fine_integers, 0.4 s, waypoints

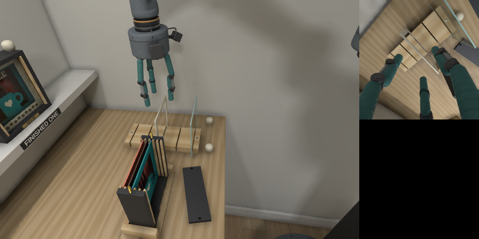R 567 -357 198, 0 1 -100, -98 22 0, 69. Base. Camera 510 190 547, -1 -77 -64, -100 6 -5
56681,-35685,19786,-19603,24507,74,6889,0,0,0

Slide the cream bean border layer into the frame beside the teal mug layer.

56363,-35570,17219,-19495,24604,95,3571,7,22,1
